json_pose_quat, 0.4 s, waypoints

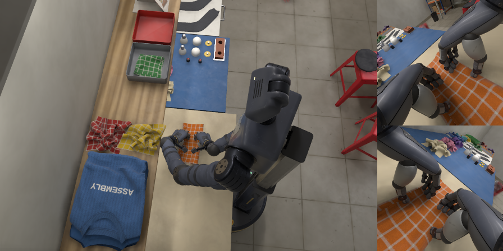R 309 -51 18, 18 8 -98, 64 -77 6, 42, tips 15 18 124, 21 75 125, 4 75 125, -12 76 122, -28 78 109. L 379 -28 18, -19 -5 -98, 5 100 -6, 41, tips 15 -19 124, 21 -75 125, 4 -75 126, -12 -76 122, -28 -77 109. Base. Camera 97 559 1784, 16 -36 -92, -90 -44 1
{"right": {"position": [0.309, -0.051, 0.018], "rotation": [0.006, -0.935, -0.341, -0.099], "gripper": 0.042, "thumb": [0.015, 0.018, 0.124], "index": [0.021, 0.075, 0.125], "middle": [0.004, 0.075, 0.125], "ring": [-0.012, 0.076, 0.122], "little": [-0.028, 0.078, 0.109]}, "left": {"position": [0.379, -0.028, 0.018], "rotation": [0.095, -0.029, -0.995, 0.028], "gripper": 0.041, "thumb": [0.015, -0.019, 0.124], "index": [0.021, -0.075, 0.125], "middle": [0.004, -0.075, 0.126], "ring": [-0.012, -0.076, 0.122], "little": [-0.028, -0.077, 0.109]}, "base": [0.000, 0.000, 0.000]}

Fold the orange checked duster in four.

{"right": {"position": [0.309, -0.051, 0.014], "thumb": [0.015, 0.019, 0.124]}, "left": {"position": [0.379, -0.028, 0.013], "gripper": 0.042}}
